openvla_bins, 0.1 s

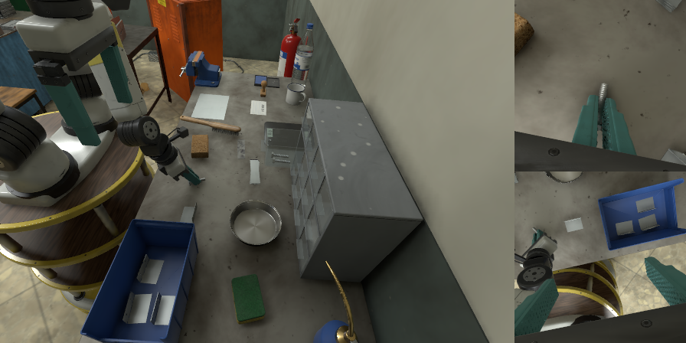R -243 -93 395, -8 69 72, -3 72 -70, 110. L -209 26 821, 33 48 81, 47 66 -59, 8. Camera 642, 8 -70 -71

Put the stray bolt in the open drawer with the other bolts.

128 128 128 128 128 128 255 130 119 119 128 128 128 0
